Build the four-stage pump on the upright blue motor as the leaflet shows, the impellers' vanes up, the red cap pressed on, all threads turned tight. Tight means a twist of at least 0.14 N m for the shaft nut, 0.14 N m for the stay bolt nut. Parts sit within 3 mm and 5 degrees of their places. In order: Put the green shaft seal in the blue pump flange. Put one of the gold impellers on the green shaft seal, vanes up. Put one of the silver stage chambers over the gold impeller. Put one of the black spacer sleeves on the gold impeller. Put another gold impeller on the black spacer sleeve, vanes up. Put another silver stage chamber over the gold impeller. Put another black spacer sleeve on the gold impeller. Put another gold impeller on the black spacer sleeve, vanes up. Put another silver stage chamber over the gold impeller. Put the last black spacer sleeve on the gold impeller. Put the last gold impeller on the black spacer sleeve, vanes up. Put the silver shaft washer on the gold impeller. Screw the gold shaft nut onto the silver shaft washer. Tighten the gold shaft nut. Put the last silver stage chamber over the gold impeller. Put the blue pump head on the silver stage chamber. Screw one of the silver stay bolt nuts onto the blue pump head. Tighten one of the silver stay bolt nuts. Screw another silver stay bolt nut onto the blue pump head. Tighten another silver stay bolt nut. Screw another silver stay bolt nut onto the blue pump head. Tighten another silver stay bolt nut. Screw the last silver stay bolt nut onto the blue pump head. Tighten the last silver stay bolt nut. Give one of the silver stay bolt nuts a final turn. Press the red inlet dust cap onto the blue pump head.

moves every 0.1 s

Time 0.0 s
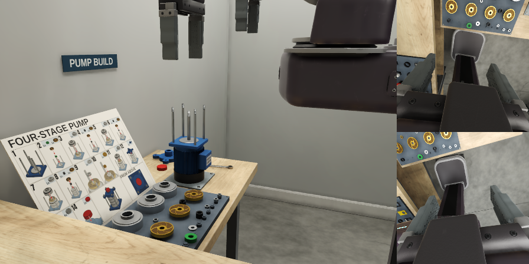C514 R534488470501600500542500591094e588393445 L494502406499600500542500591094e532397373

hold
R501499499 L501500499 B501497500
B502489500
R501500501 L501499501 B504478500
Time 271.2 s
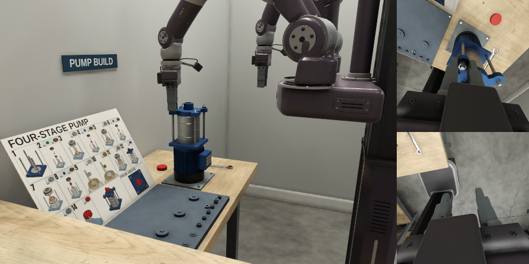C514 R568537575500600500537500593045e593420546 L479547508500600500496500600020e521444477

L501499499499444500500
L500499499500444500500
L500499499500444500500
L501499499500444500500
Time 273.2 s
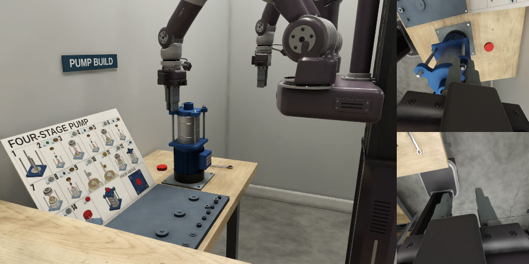C514 R568537575500600500537500593045e593420546 L479547508500600500429500570012e521444478

L501499499501551500500
L501499499500550500500
L501498499500550500500
L501498499501551500500
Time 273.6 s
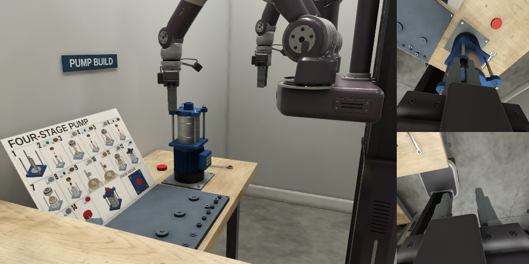C514 R568537575500600500537500593045e593420546 L479547508500600500496500600012e521444478

L501498499501551500500
L501498499500550500500
L501498499500550500500
L501498499500551499500
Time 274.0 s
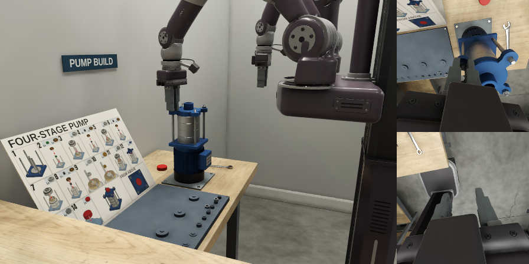C514 R568537575500600500537500593045e593420546 L479548508500600500572501569012e521444477

L501498499501551499500
L501498499501550500500
L501498499501550500500
L501498499500550500500
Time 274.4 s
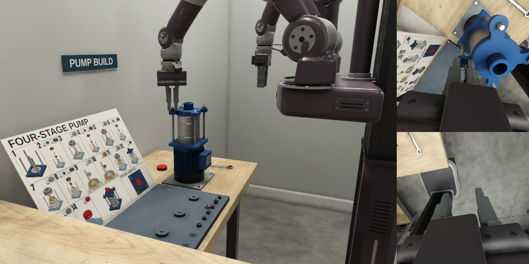C514 R568537575500600500537500593045e593420546 L479548508500600500600500501012e521444477

L500498499500547500500
L500498499500530500500
L500498499501512500500
hold
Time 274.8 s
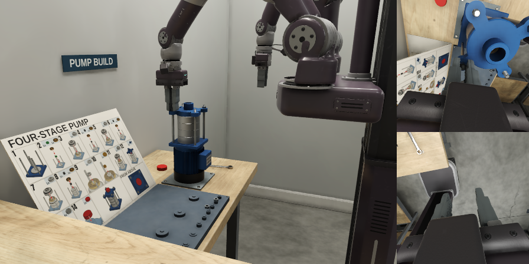C514 R568537575500600500537500593045e593420546 L479548508500600500594500466012e521444477

hold
L500498499500510500500
L500498499500517500500
L500498499500513500500
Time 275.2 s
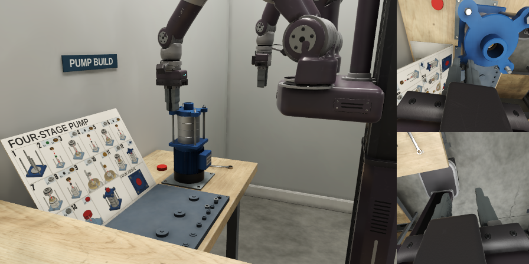C514 R568537575500600500537500593045e593420546 L479548508500600500588500453012e521445477

hold
hold
L500498499500501500514
hold
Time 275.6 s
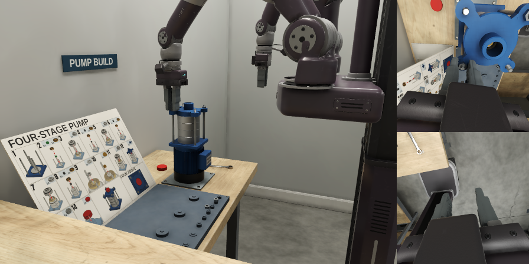C514 R568537575500600500537500593045e593420546 L479547508500600500587500451018e521445477

hold
hold
L502498499
L502492499
L501484498
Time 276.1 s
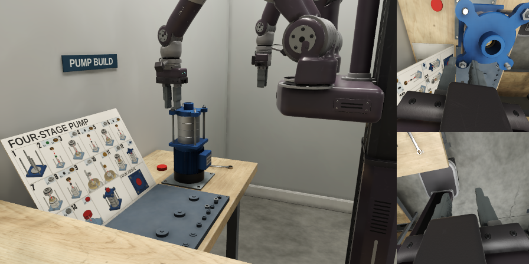C514 R568537575500600500537500593045e593420546 L479545508500600500587500450026e521444477

L504476494500499500500
L509472488500496500500
L518481476500486500500
Re500501500 L527494464500477500500e516476480
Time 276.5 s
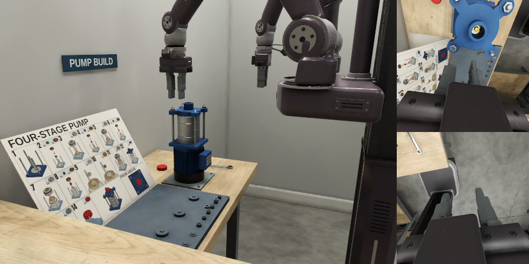C514 R568537575500600499537501593045e593420546 L485537501500600501593500463026e527436472

L530505458499472500500
L530513459499472500500
L526525464499472499500
L523534469500471499500
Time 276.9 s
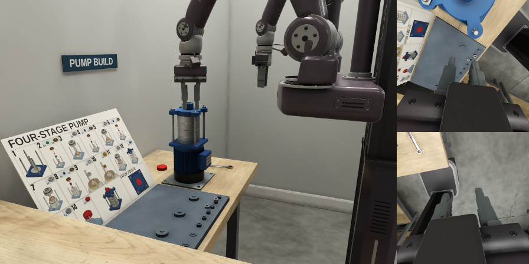C514 R568537575500600500537500593045e593420546 L497545485500600500600500504026e532430465

L519541474500471500500
L517543476499472500500
L517544477499472500500
L517543478499472500500
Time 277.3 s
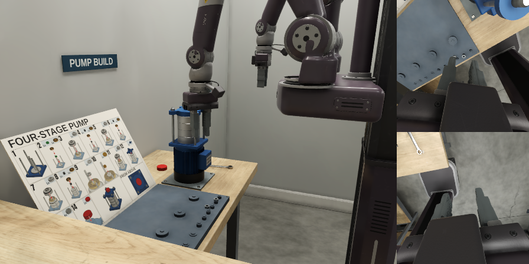C514 R568537575500600500537500593045e593420546 L503561477500600500591500540026e524439465

L518543477500472501500
L517543477500473501500
Re500501500 L517543477500473500500e475538500
L516543478500473500500
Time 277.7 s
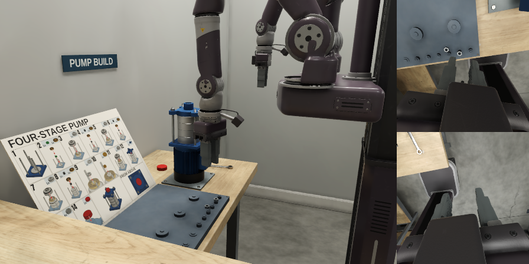C514 R568537575500600500537500593045e593420546 L511583466501600500563499577026e514454466

L514540483500475501500
L510535488500479501500
L506525493500485500500
L503515497500491500500
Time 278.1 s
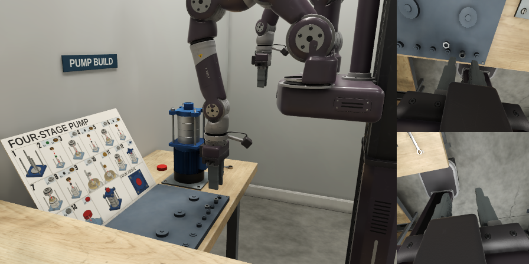C514 R568537575500600500537500593045e593420546 L514597462501600500539499592026e508470464

L502506499
L501501500500499501500
hold
hold
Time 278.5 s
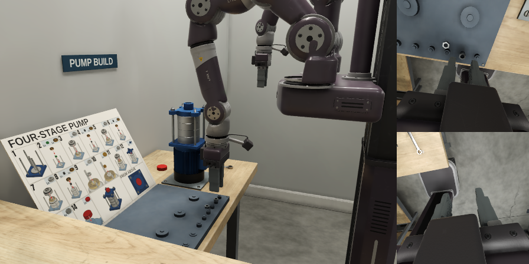C514 R568537575500600500537500593045e593420546 L515598462500600500537500593026e507472465

L500509499500500500495
L500519499
L500521499
L501517499
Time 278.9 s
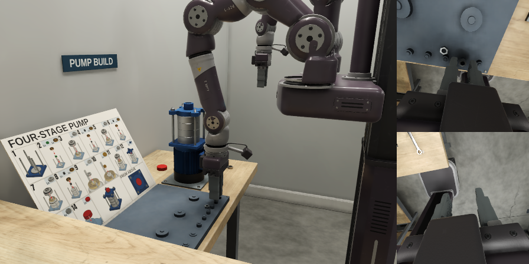C514 R568537575500600500537500593045e593420546 L514605462500600500537500593021e506478465

L501509499
L501502500
hold
hold
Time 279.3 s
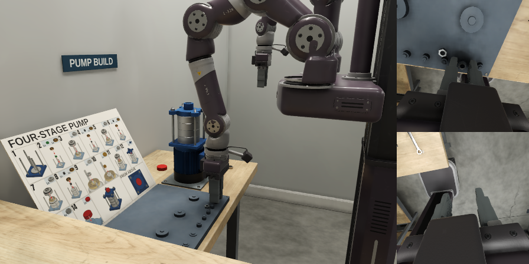C514 R568537575500600500537500593045e593420546 L515607462500600500537500593021e505481465

L501499499500500500487
hold
hold
L500500500
L500500500500500500496
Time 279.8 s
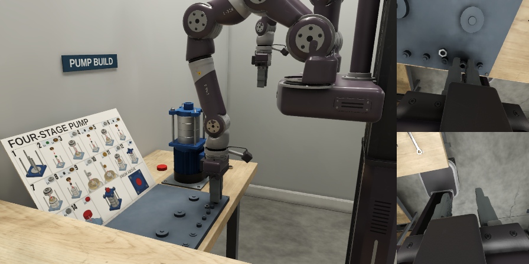C514 R568537575500600500537500593045e593420546 L515607462500600500537500593012e505481465

hold
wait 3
L501492500
L500482500500498500500
L499468504500491500500
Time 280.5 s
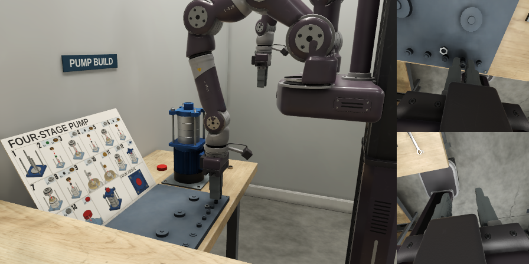C514 R568537575500600500537500593045e593420546 L514603462500600500536500593012e506477465

L497457509500483500500
L495452515500474500500
L493451519500467499500
L492451520500464499500
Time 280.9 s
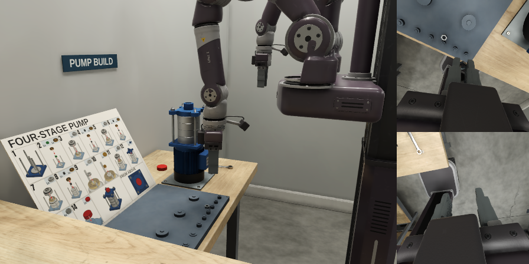C514 R568537575500600500537500593045e593420546 L512584468499600500501500600012e513457467

L492451520500463499500
L492451520500463500500
L492451521500463500500
L491451521500463499500
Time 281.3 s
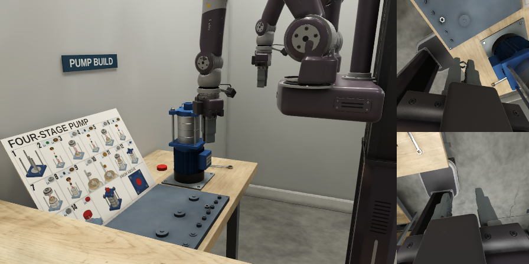C514 R568537575500600500537500593045e593420546 L508563476499600500449499586012e525438467

L492451521500463499500
L491452523500463499500
L490455526500464500500
L486464534500464500500
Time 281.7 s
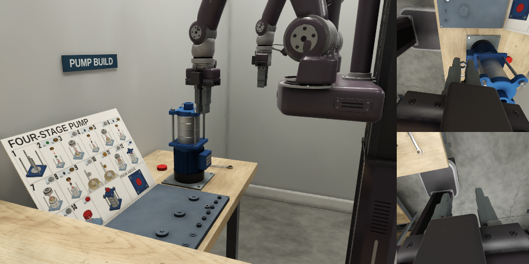C514 R568537575500600500537500593045e593420546 L505545485500600500415500553012e535427465

L483475541500463499500
L481487547500463499500
L480495549500463500500
L480499550500463501500
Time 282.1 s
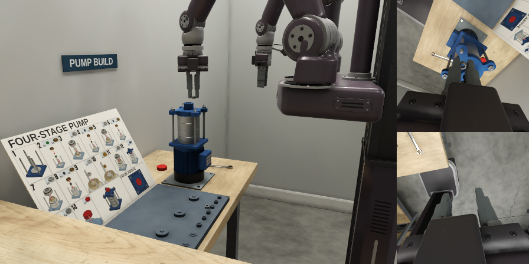C514 R568537575500600500537500593045e593420546 L496536505501600499400501494012e533430473

L481500549501465501500
L483500544501472501500
L485501537501479501500
L490505523501489501500
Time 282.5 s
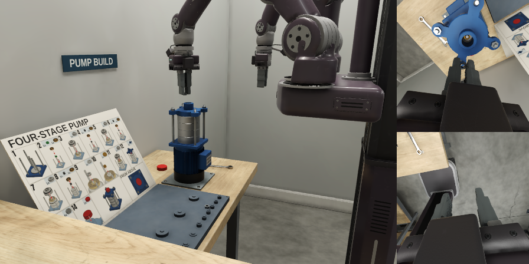C514 R568537575500600500537500593045e593420546 L488536524500600499412500453012e528440484

L496508510501496500500
L499506503
hold
hold
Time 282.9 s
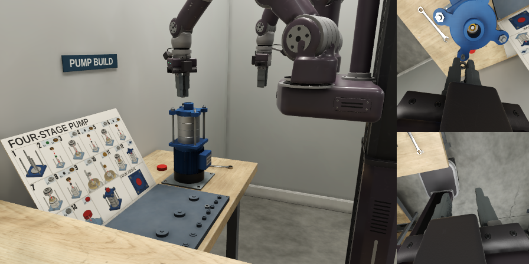C514 R568537575500600500537500593045e593420546 L487539527501600500414500450012e526443486

hold
hold
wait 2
L500505498
L500511498
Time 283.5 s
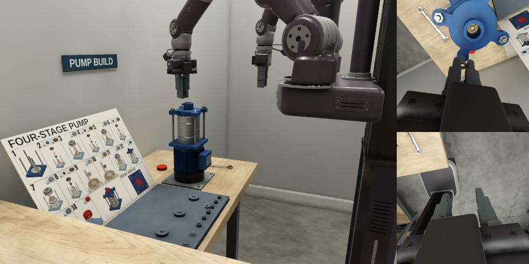C514 R568537575500600500537500593045e593420546 L487540527501600500413500450012e526443486

L500513499
L501512499
L501511498
L501508498
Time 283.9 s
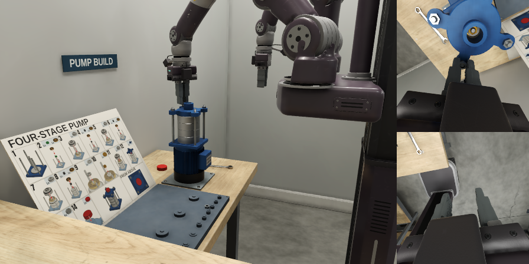C514 R568537575500600500537500593045e593420546 L487546527501600500413501450012e525446488

hold
hold
L500501498500513500500
L500501498500526500500
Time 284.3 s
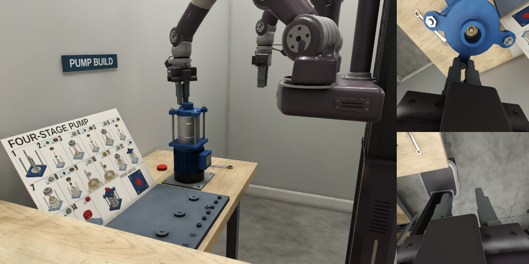C514 R568537575500600500537500593045e593420546 L487546527501600500408501461012e525446488

L500501498500539501500
L500500498500549500500
L500500498500553500500
L500500498501554500500
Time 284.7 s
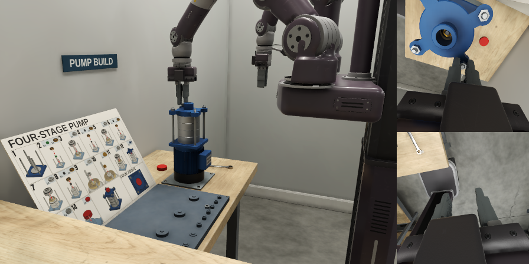C514 R568537575500600500537501593045e593420546 L487546527500600500405500531012e525447488

L500500498501554500500
L500500498501554500500
L500500498500554500500
L500500498500554500500
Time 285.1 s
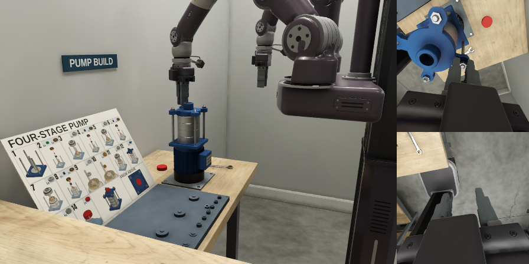C514 R568537575500600500537500593045e593420546 L487546527500600500455500589012e525446488

L500500498500554500500
L500500498500554500500
L500500498501554500500
L500500498501554500500
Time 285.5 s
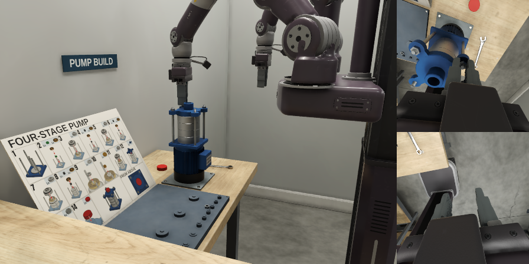C514 R568537575500600500537500593045e593420546 L487546527500600500533500595012e525447488

L500500498500554500500
L500500498500554500500
L500500498500554500500
L500500498500554500500
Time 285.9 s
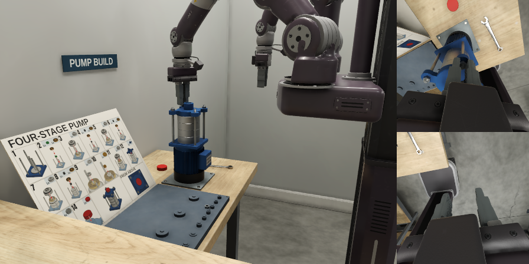C514 R568537575500600500537501593045e593420546 L487546527500600500590500543012e525447488

L500500498501554500500
L500500498501554500500
L500500498500554500500
L500500498500554500500
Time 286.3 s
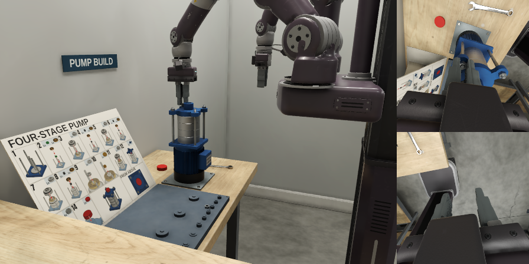C514 R568537575500600500537500593045e593420546 L487546527500600500597500475012e525447488

L500500498501554500500
L500500498501554500500
L500500498500553500500
L500500498500554500500
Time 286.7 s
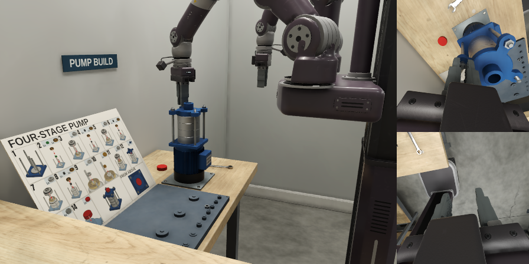C514 R568537575500600500537500593045e593420546 L487546527500600500541500409012e525447488

L500499498501554500500
L500499498501554500500
L500499498501554500500
L500499498501550500500
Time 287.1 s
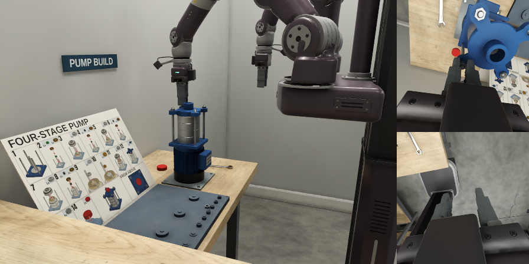C514 R568537575500600500537500593045e593420546 L487546527500600500464500407012e525447488

L500499498501532500500
hold
hold
hold
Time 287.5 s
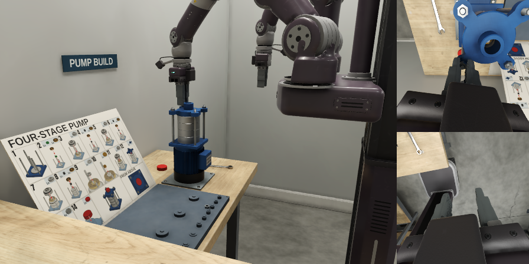C514 R568537575500600500537500593045e593420546 L487546527501600500447500415012e525447488

L500499498500499500510
L500499498500496500508
L500499499500487500500
L501499499500476501500
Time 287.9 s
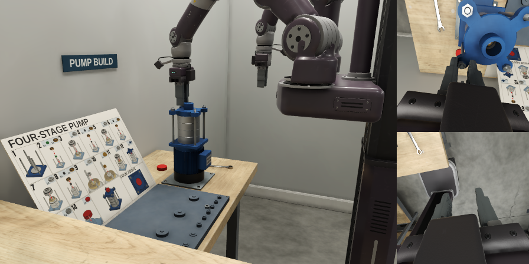C514 R568537575500600500537500593045e593420546 L487546527500600500459500409020e525447488

L501499499500462501500
L501499499500451500500
L500499499500445500500
L500499499499444500500
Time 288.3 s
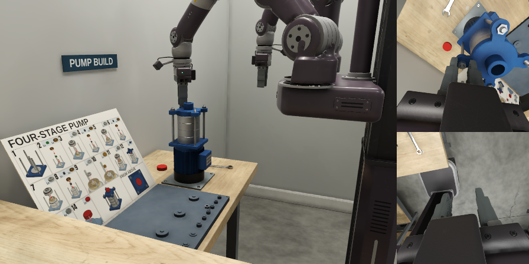C514 R568537575500600500537500593045e593420546 L487546527500600500530500405020e525447488

L500499499499444500500
L501499499500444500500
L501499499500444500500
L501499499499444500500
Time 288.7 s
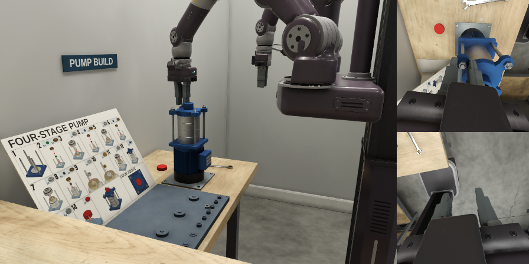C514 R568537575500600500537500593045e593420546 L487546527500600500591500459020e525447488

L500499499499444500500
L500499499500444500500
L501500498500444500500
L501500498499444500500
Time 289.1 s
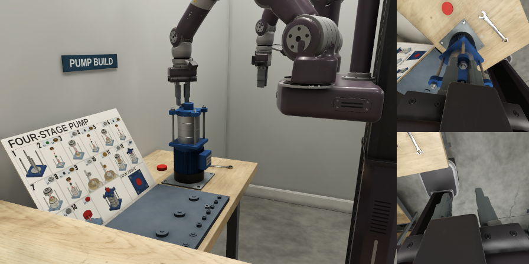C514 R568537575500600500537500593045e593420546 L487546527500600500592500540020e525447488

L501499499499444500500
L501499499500444500500
L501499499500444501500
L500499499500444500500
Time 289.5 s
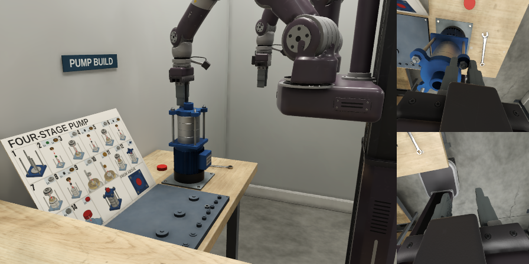C514 R568537575500600500537500593045e593420546 L487546527500600500532500595020e525447488

L500499499500444500500
L500499499499444500500
L501499499499444500500
L501499499500444500500
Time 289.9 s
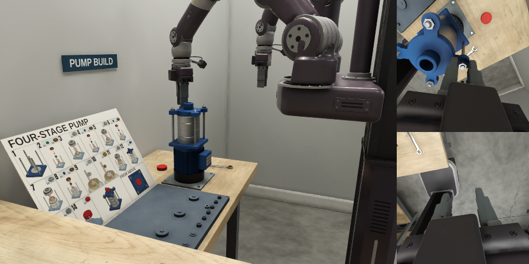C514 R568537575500600500537500593045e593420546 L487546527500600499451501587020e525447488

L501499499500444501500
L501499498500444501500
L501499499500444500500
L500499499500448500500
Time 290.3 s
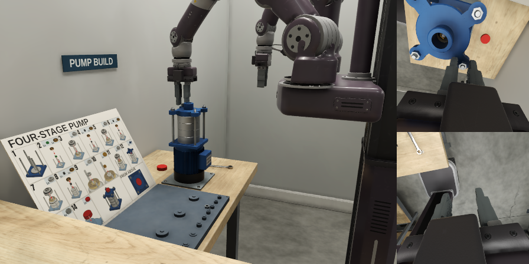C514 R568537575500600500537500593045e593420546 L487546527500600500405500532020e525447488

L500499499500467500500
L501499499500488500500
hold
hold
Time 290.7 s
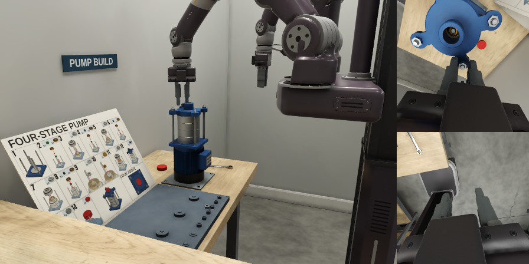C514 R568537575500600500537500593045e593420546 L487546527500600500400500503020e525447488

L500499499500502500480
L500499499500504500500
L500500498500513500500
L500500498500523500500
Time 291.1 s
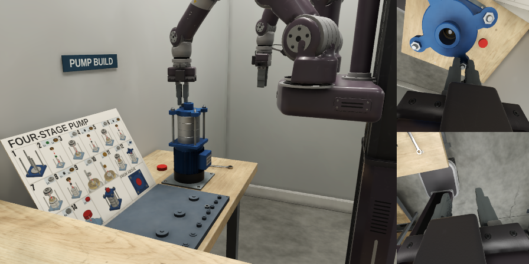C514 R568537575500600500537500593045e593420546 L487546527500600500401500517012e525447488

L500500498501536500500
L500500499501547500500
L500500498501551500500
L500500498500552500500
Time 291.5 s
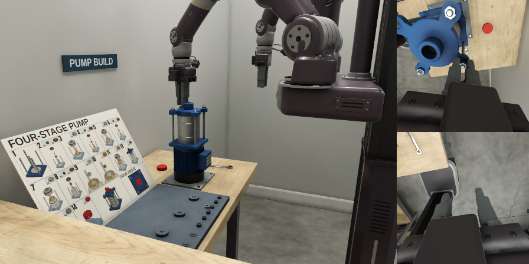C514 R568537575500600500537500593045e593420546 L487546527500600500427500569012e525447488

L500500498500552500500
L501500498500552500500
L501500498500551500500
L501500498500551500500
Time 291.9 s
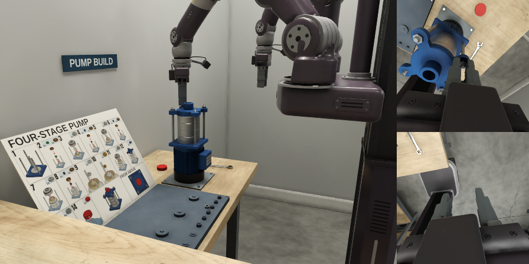C514 R568537575500600500537500593045e593420546 L487546527500600500505500600012e525447488

L501500498501552500500
L501500498501552499500
L501500498500552499500
L500500498500552500500
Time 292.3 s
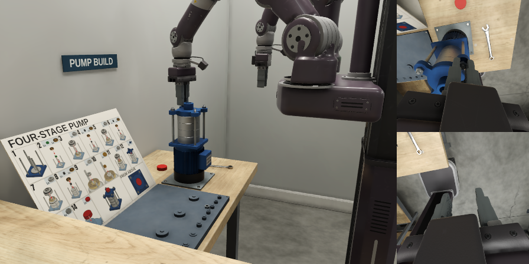C514 R568537575500600500537500593045e593420546 L487546527500600500567500574012e525447488

L500500498500552500500
L500500498500551500500
L500500498501552500500
L500500498501552500500
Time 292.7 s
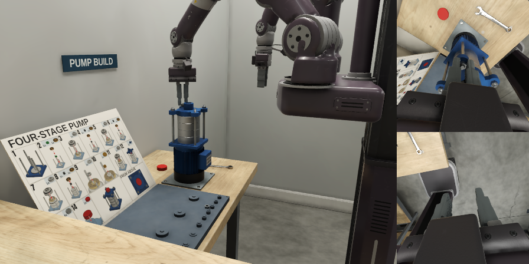C514 R568537575500600500537501593045e593420546 L487546528500600500600500506012e525447488

L500500498500552500500
L500500498500551500500
L500500498501551500500
L500500498501552500500
